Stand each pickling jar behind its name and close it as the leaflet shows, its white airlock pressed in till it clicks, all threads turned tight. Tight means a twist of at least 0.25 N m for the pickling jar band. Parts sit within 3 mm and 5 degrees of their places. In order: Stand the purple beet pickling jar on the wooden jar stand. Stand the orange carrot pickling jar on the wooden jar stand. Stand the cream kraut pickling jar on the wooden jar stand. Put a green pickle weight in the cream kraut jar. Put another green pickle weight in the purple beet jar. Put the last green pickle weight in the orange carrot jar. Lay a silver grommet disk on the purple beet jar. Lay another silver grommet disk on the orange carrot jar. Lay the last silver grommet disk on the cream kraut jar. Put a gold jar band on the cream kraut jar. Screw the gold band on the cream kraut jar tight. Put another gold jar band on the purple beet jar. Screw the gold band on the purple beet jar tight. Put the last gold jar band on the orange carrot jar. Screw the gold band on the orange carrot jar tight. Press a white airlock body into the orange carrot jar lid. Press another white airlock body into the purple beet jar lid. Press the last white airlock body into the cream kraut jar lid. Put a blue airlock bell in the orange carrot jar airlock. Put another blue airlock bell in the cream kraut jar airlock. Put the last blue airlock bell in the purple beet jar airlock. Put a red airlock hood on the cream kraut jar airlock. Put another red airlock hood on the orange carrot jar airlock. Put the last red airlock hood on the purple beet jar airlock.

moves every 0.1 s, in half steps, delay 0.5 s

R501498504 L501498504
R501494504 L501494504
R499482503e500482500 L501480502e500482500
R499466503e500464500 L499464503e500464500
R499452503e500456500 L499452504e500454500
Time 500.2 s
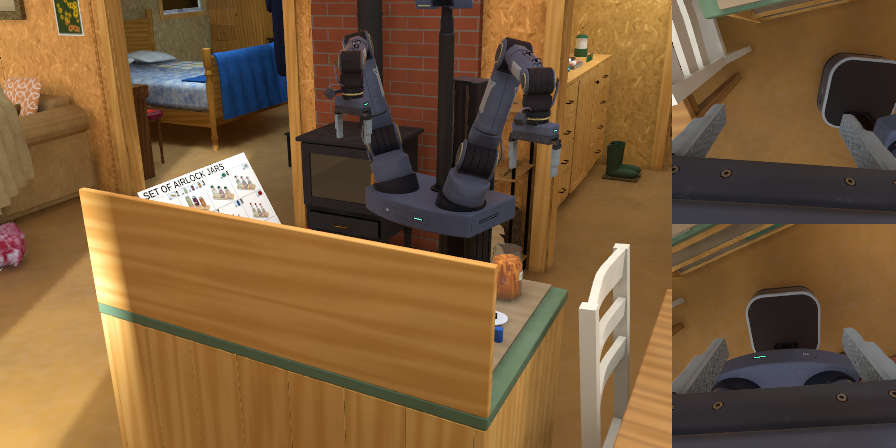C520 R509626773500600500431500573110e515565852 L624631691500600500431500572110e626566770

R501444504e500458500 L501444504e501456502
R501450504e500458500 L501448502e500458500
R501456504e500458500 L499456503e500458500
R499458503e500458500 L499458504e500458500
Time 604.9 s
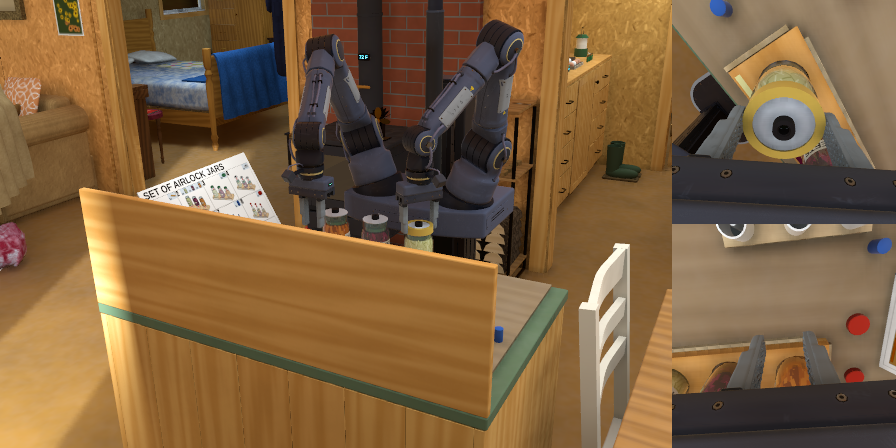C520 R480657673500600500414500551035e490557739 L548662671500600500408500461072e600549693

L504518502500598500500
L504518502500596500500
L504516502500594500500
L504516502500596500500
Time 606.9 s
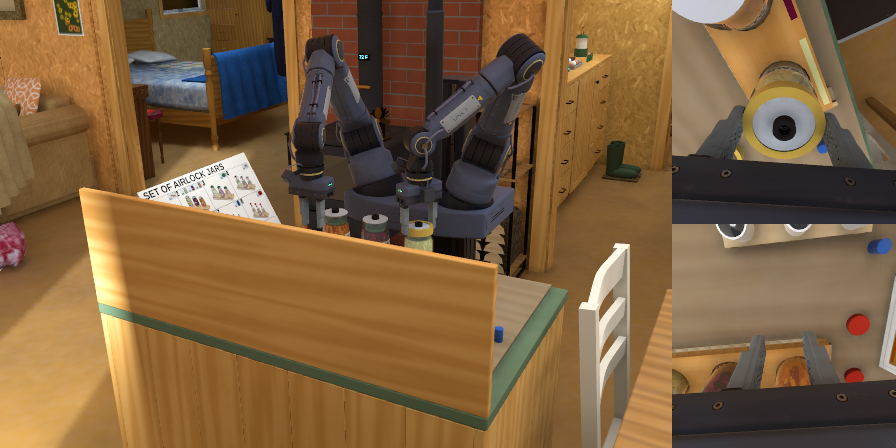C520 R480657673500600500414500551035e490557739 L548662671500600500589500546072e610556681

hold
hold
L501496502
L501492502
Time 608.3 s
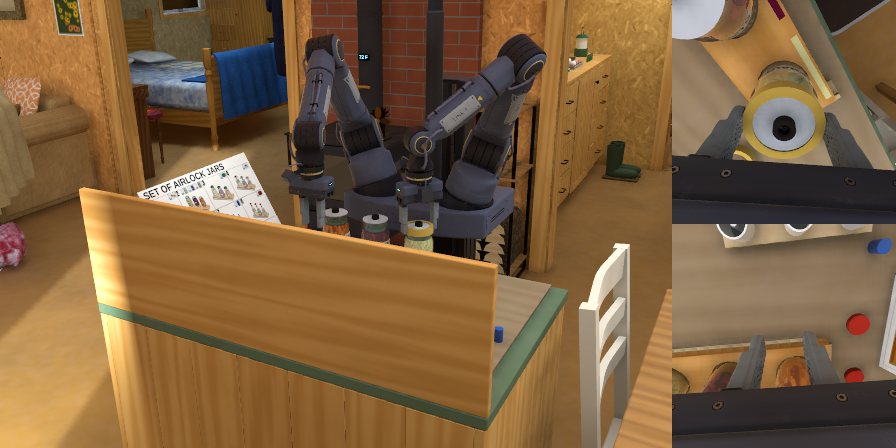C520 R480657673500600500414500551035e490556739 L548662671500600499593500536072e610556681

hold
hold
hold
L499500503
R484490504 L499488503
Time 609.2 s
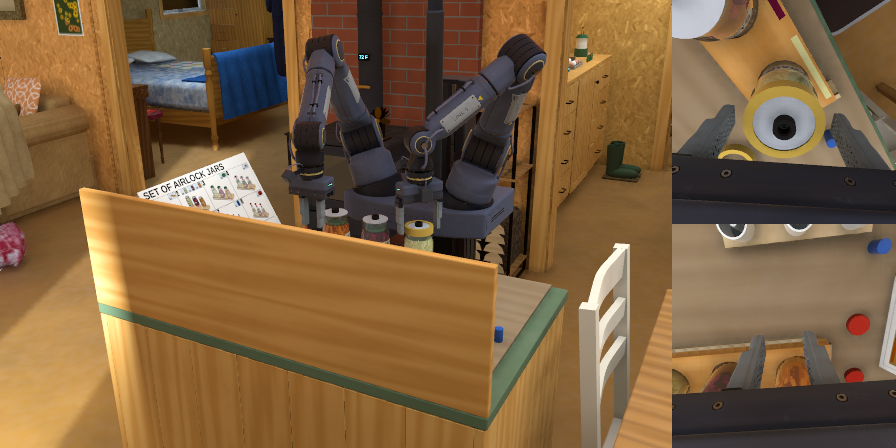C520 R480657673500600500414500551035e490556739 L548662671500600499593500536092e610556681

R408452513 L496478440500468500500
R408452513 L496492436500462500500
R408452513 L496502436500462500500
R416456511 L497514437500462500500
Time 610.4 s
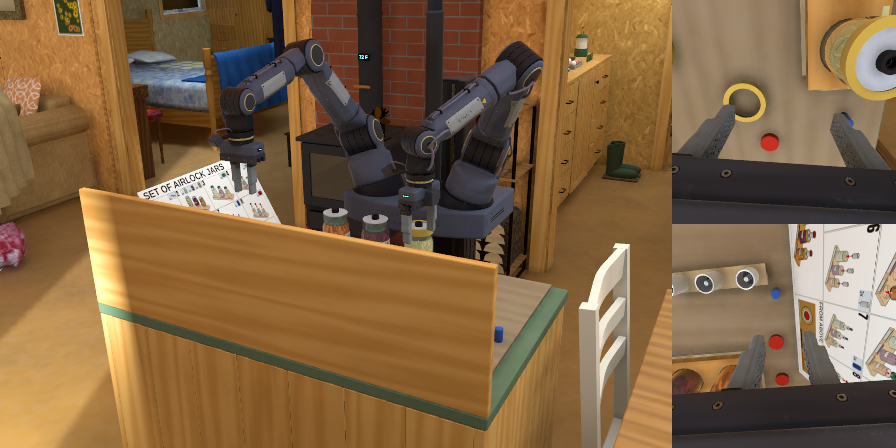C520 R437635679500600500414500551035e476559745 L546657644501600500561500580092e608560676

L499554462500462500500
L497552467500464500500
L498550476498466501500
L499538487498476501500
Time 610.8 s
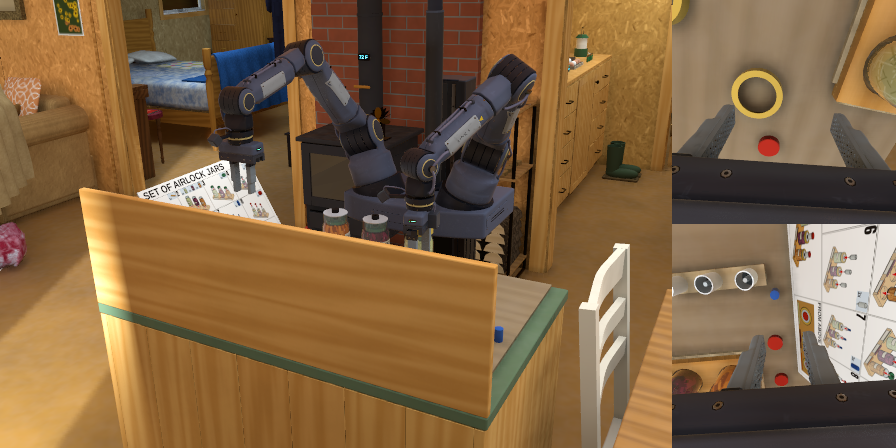C520 R437635679500600500414500551035e476560745 L545666635501600500539499592092e602566669

L501516495
hold
hold
hold
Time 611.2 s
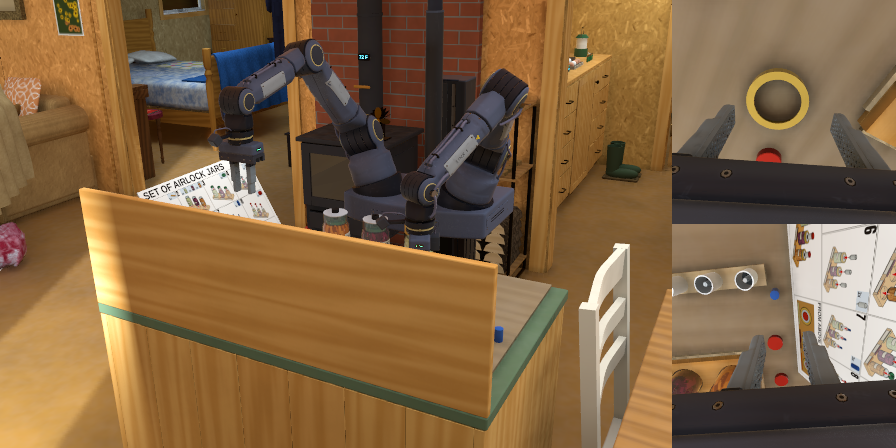C520 R437635679500600500414500551035e476560745 L544680626501600501509499600092e597574663

L502516503
L505534504
L505542504
L501534502e497524486
L500518500
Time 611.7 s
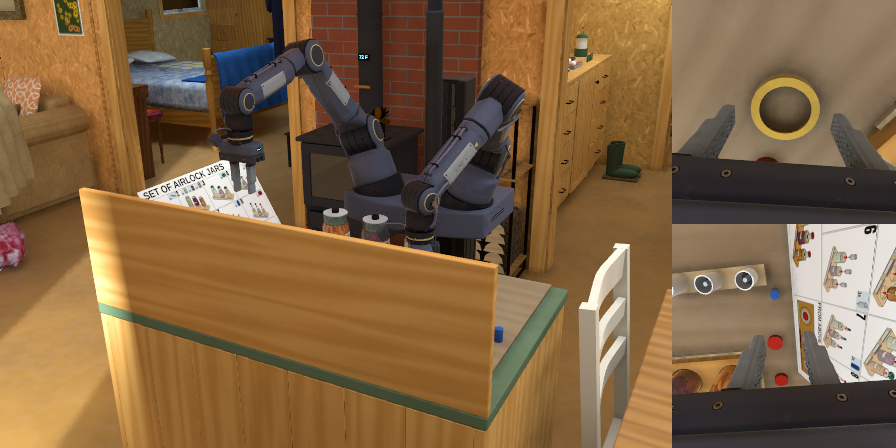C520 R437635679500600500414500551035e476560745 L544683625500600500502500600092e595576661

L501504502
hold
hold
L500498500500498500460
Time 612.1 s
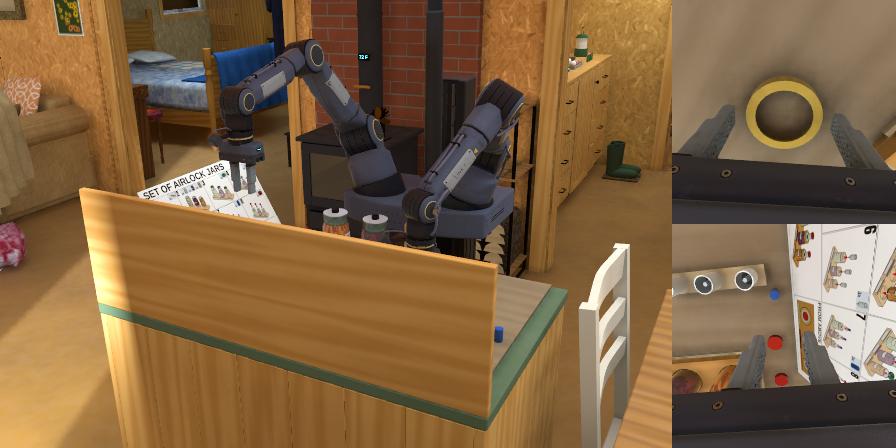C520 R437635679500600500414500551035e476560745 L545689625500600500502500600092e594579660

L500498500500498500460
L501498502500500500460
hold
L501498502500500500460
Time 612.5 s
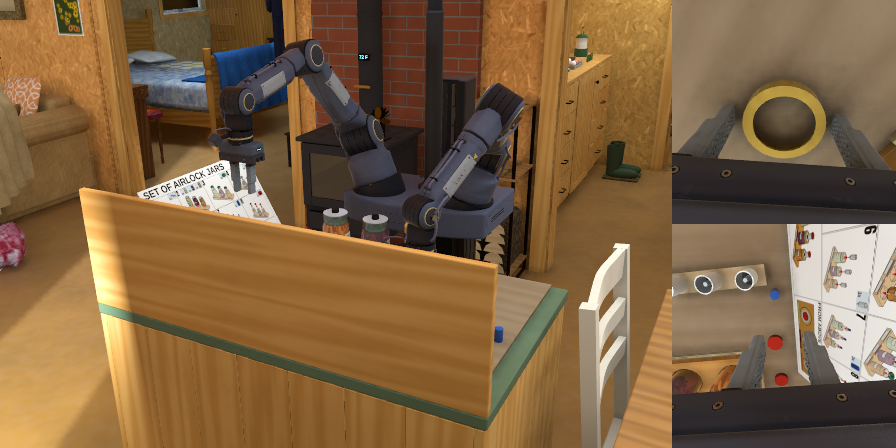C520 R437635679500600500414500551035e476560745 L545692625500600500502500600092e594581659

L501498502500500500490
L499494503498500501490
L498466508498498501490
L496436516500494500500
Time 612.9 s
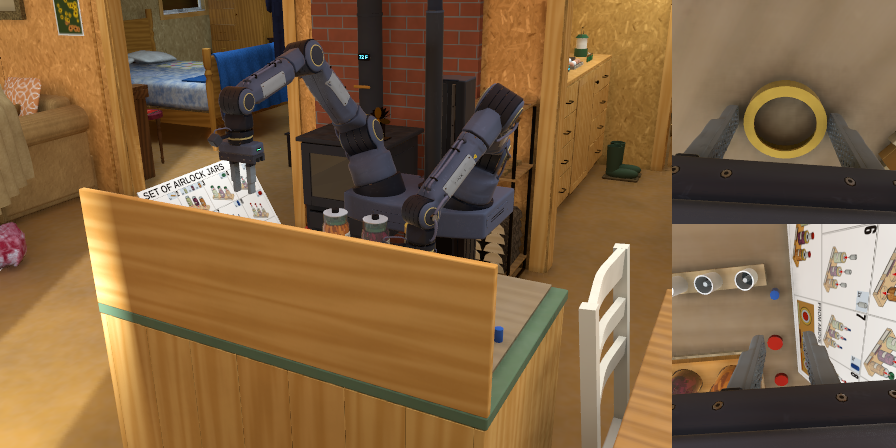C520 R437635679500600500414500551035e476560745 L545691625500600500501500600078e594581658

L487420537500490500500
L481416555500486500500
L477418564500482500500
L477420568502482499500
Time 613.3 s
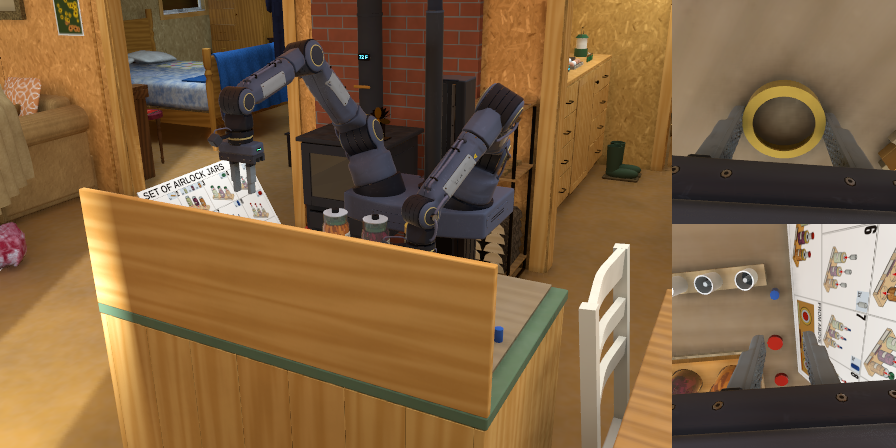C520 R437635679500600500414500551035e476560745 L545691625500600500501500600073e594581659

L474420572502482499500
L473424573502482499500
L470428577500482500500
L471438581500482500500
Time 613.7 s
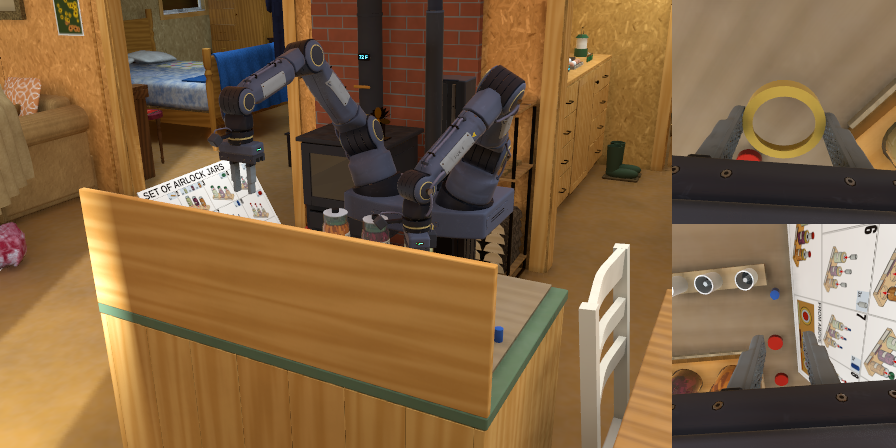C520 R437635679500600500414500551035e476560745 L542676632500600499494501600073e595570666

L471448586500482500500
L467458591501482502500
L465474596503482501500
L464488599502482499500
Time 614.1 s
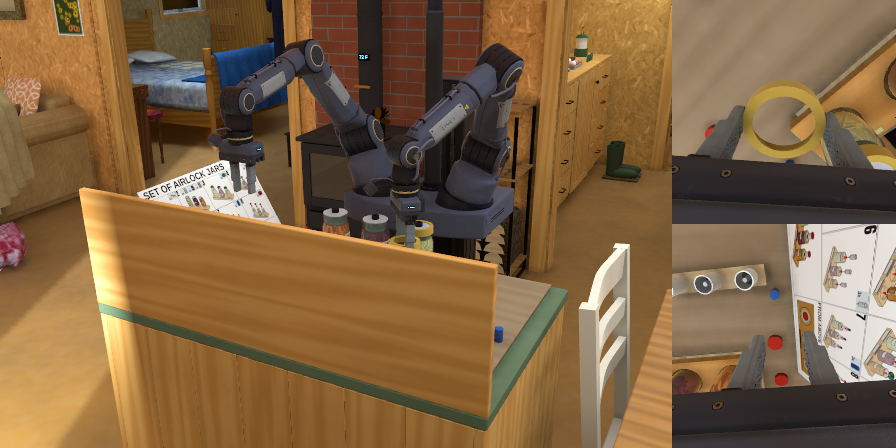C520 R437635679500600500414500551035e476560745 L537659646500600499481501598073e596559677

L464504594500482500500
L468518585500484500500
L482534557500486500500
L493542525501490502500e474510487
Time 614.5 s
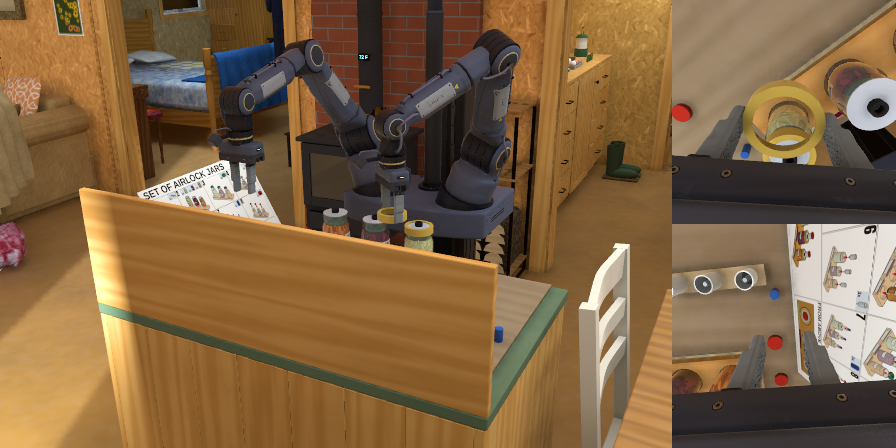C520 R437635679500600500414500551035e476560745 L530648664500600499468501595073e596553686

L501530506
hold
L503500501
hold
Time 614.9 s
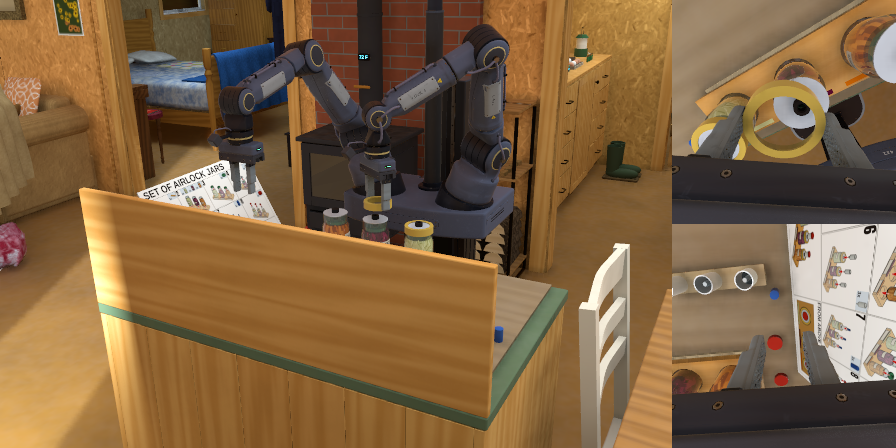C520 R437635679500600500414500551035e476560745 L522649684501600499456501590073e589551691

hold
L503504501
L503508501
L504510502
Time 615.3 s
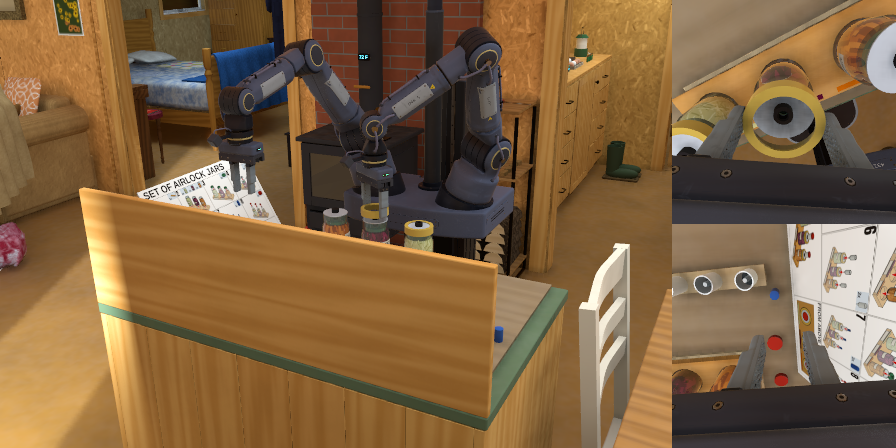C520 R437635679500600500414500551035e476560745 L521655687500600500452500588073e586552690

L504510502
L503510501
L502510499
L503510501
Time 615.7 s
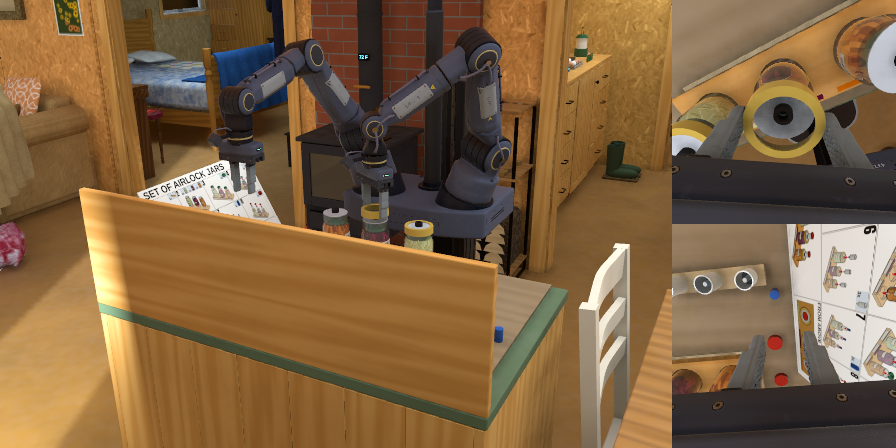C520 R437635679500600500414500551035e476560745 L521655687500600500452500588073e586552689

L501510502
L501510502
L501512502500498500500
L503510501
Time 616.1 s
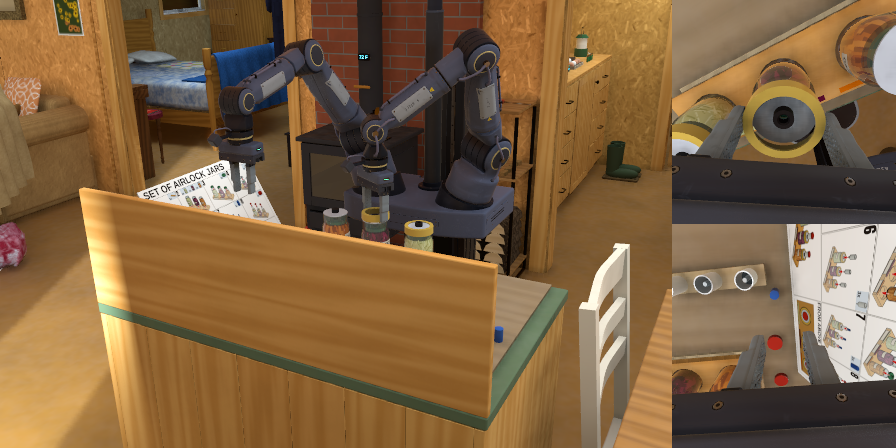C520 R437635679500600500414500551035e476560745 L521658687500600500452500588073e585553689

L503504501
L503498501
hold
hold
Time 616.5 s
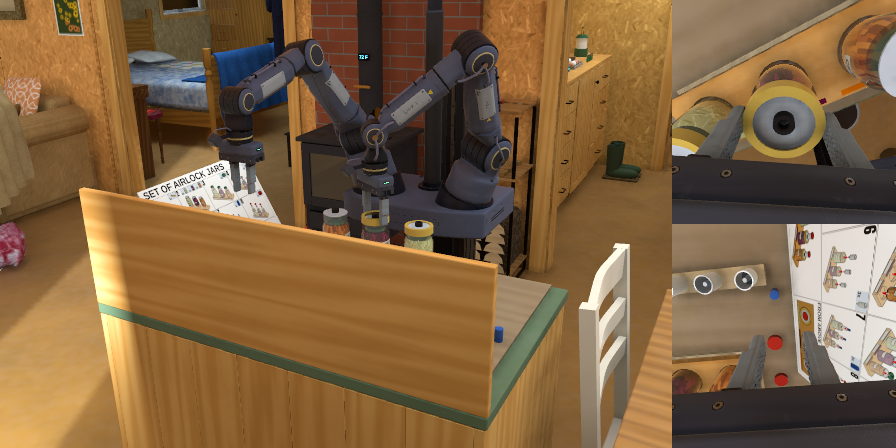C520 R437635679500600500414500551035e476560745 L521660687500600500452500588073e584553688

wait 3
L503498501500542500500
L503500501500584500500
L503500501498602501500
L501500502498600501500
L501500502500602500500
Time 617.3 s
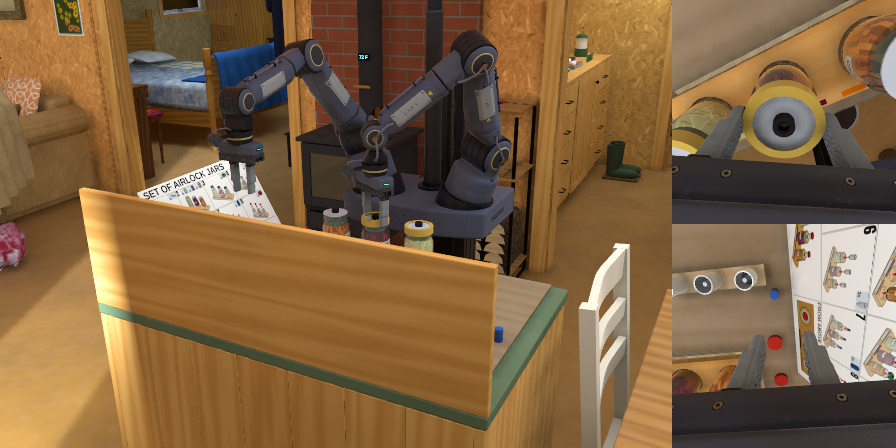C520 R437635679500600500414500551035e476560745 L521661687500600500451500587073e583554688

L501500502500602500500
L503500501498602501500
L503498501498602501500
L501500502500602500500
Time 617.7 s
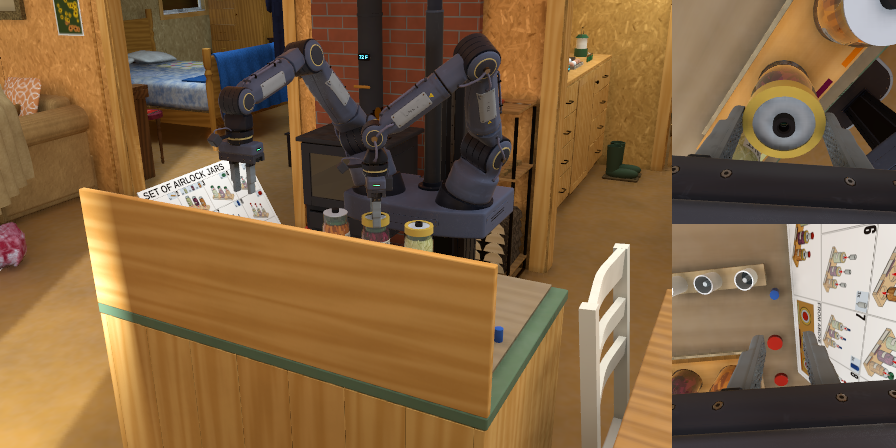C520 R437635679500600500414500551035e476560745 L521661687500600500507500600073e585555685

L501500502500602500500e509526467
L503498501500604500500
L503498501500602500500
L501498502501602502500
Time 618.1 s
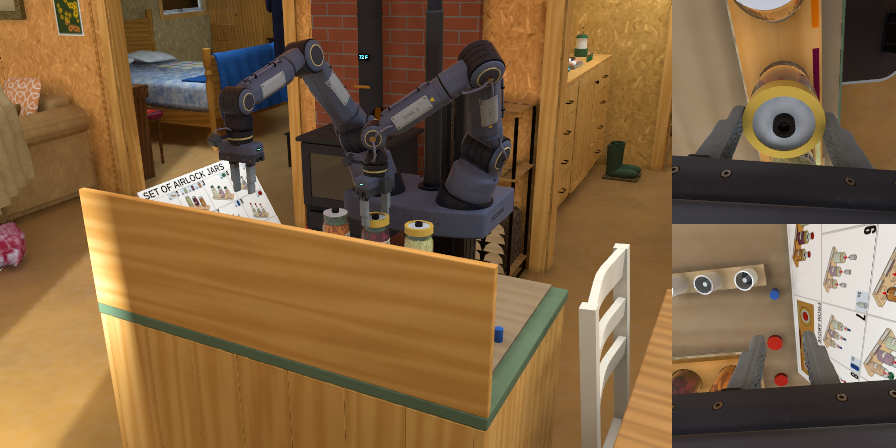C520 R437635679500600500414500551035e476560745 L521661687500600500573500569073e586559679

L501500502501600502500
L501500502501604502500
L501500502501604502500
L501500502501604502500e504536470
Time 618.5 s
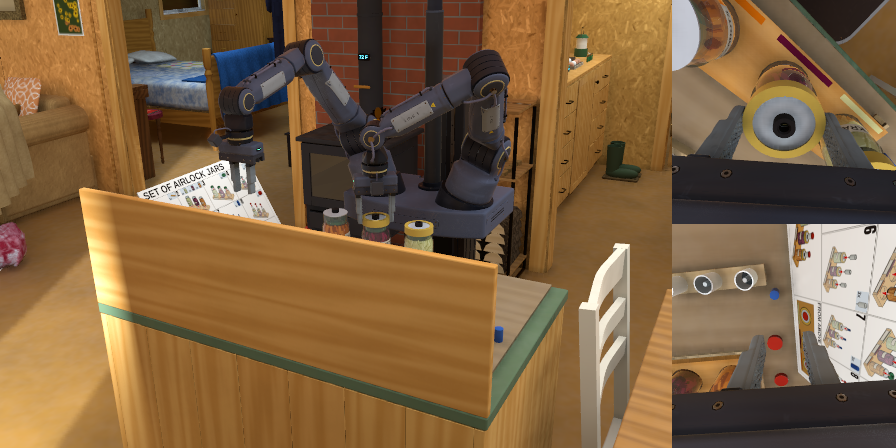C520 R437635679500600500414500551035e476560745 L521661687500600500600500500073e588564673

L501500502501596502500
L501498502501558502500
L499498503500522500500
hold
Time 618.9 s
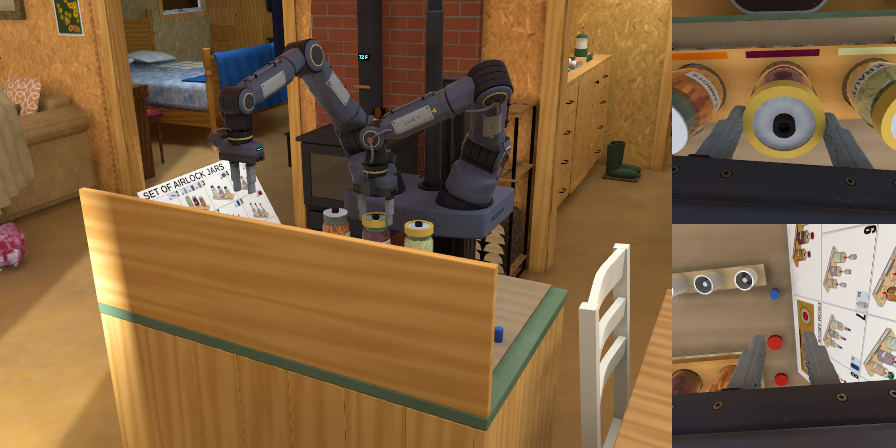C520 R437635679500600500414500551035e476560745 L522661687500600500574500432073e590569668

hold
L501498502501500502512
hold
hold
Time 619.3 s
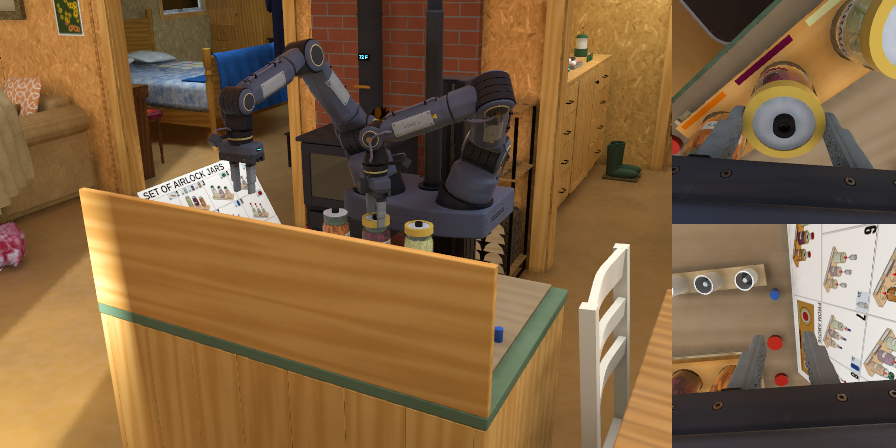C520 R437635679500600500414500551035e476559745 L522661687500600500527500404073e591574664

hold
hold
hold
L503500501500492500500
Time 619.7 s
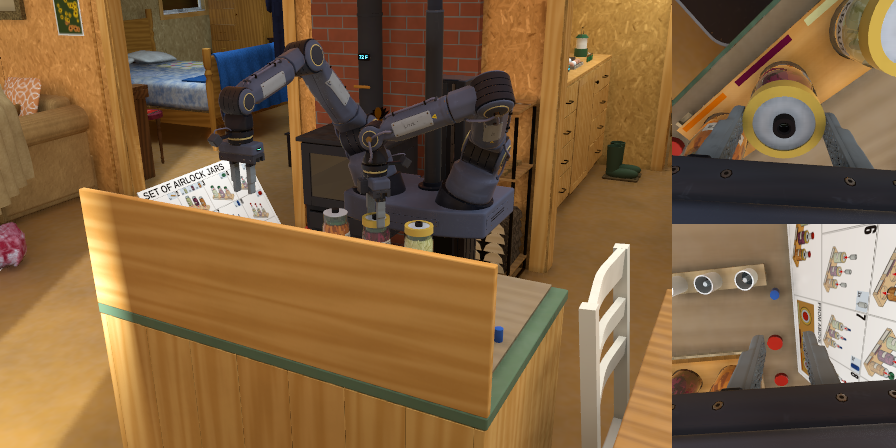C520 R437635679500600500414500551035e476559745 L522661687500600500526500404073e590574663

L502500503500454500500
L502500503500412500500
L503498501500394500500
L503498501500390500500
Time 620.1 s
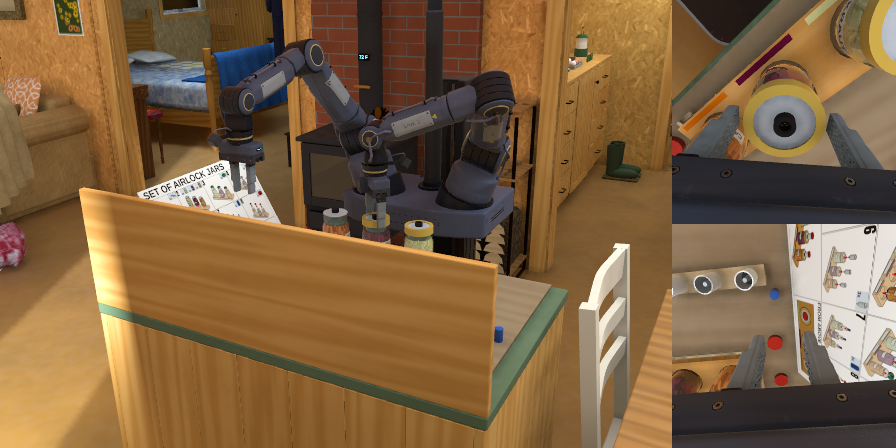C520 R437635679500600500414500552035e476559745 L521661687500600500526500404085e590574663

L501500502500390500500e492478523
L501500502500386500500
L503498501500386500500
L501496502500388500500
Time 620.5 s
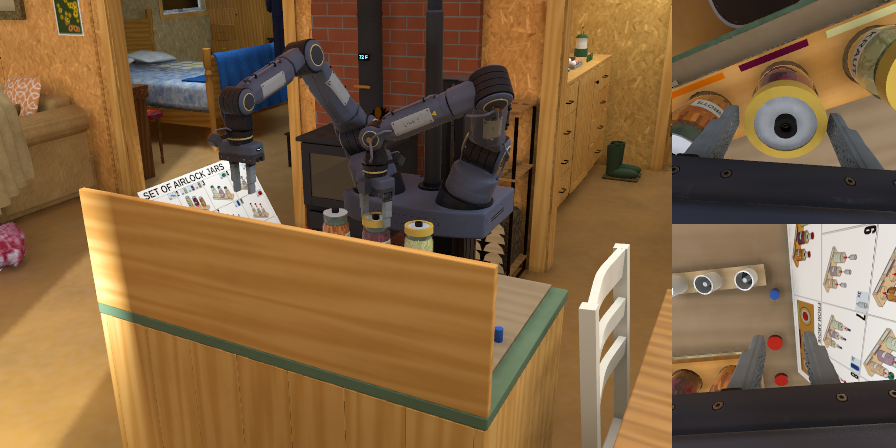C520 R437635679500600500414500551035e476559745 L521661687500600500565500424085e590571666

L501498502500390500500
L501500502500386500500
L503500501500390500500
L503498501500390500500
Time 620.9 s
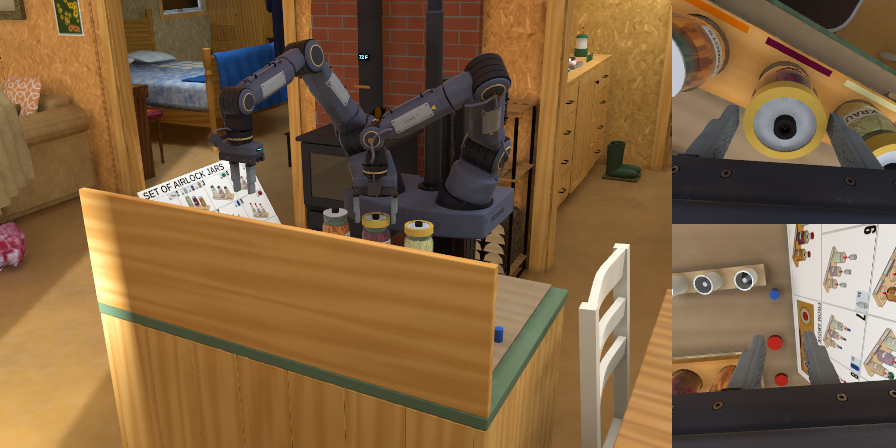C520 R437635679500600500414500552035e476560745 L521661687500600500600500495085e589565671

L501498502500388500500e490486522
L501498502500388500500
L501498502500386500500
L503498501500386500500
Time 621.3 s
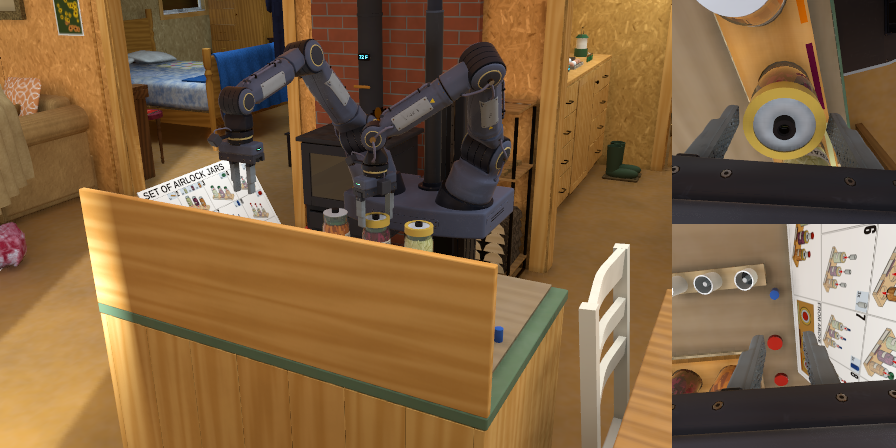C520 R437635679500600500414500551035e476560745 L521661687500600500571500570085e587560678

L501498502500386500500
L503500501500390500500
L501500502500390500500
L503498501500388500500
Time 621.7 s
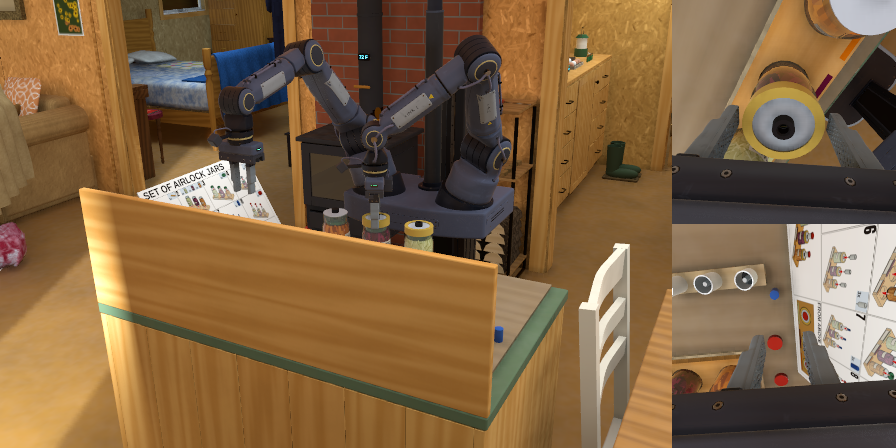C520 R437635679500600500414500551035e476560745 L521661687500600500498500600085e585556684

L501498502500390500500
L501498502500386500500
L501500502500388500500
L503500501500386500500e486492524
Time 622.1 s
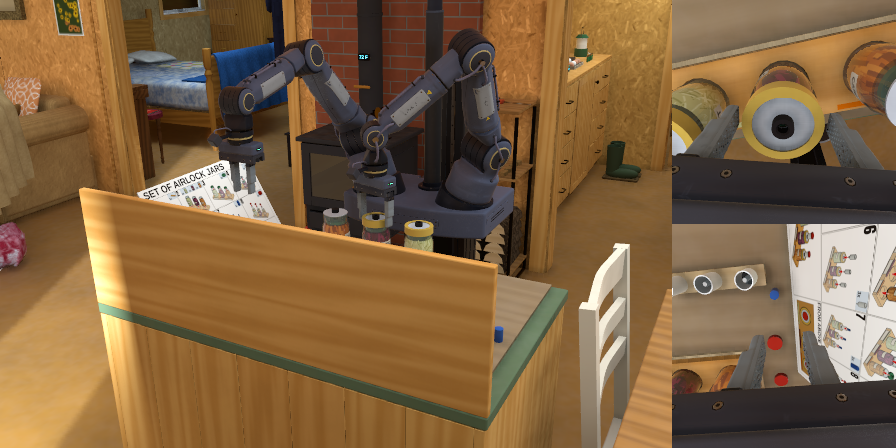C520 R437635679500600500414500551035e476560745 L521661687500600500432500573085e582553690

L503498501500388500500
L503498501500388500500
L501498502498388501500
L502500503500396500500
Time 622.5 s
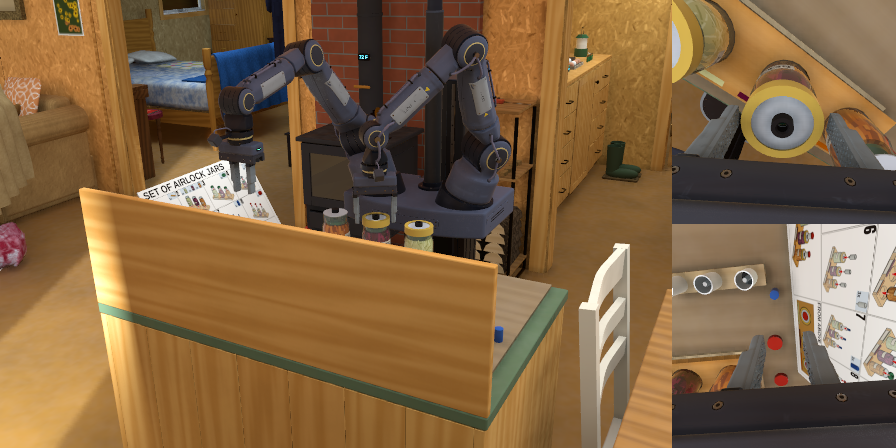C520 R437635679500600500414500551035e476560745 L521661687501600500401501489085e579550697

L503500501500434500500
L503498501
L503498501
hold
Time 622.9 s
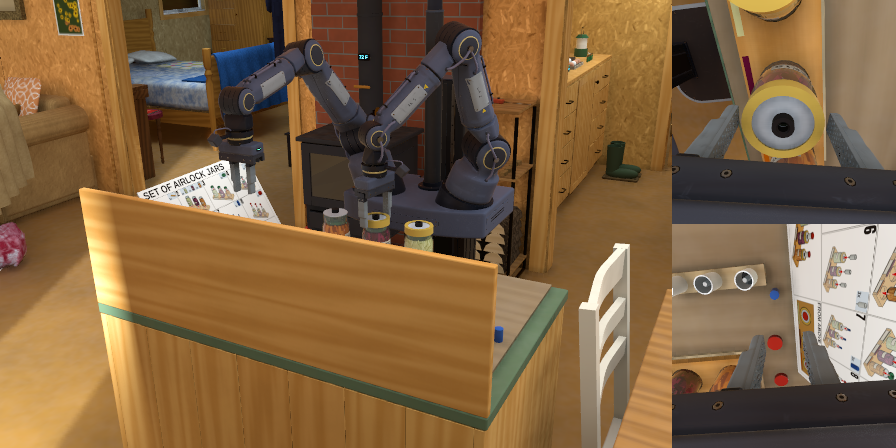C520 R437635679500600500414500551035e476559745 L521661687500600501433501426085e576549703

L501500502500500500460
L503500501500500500460
L504498500500500500460
hold
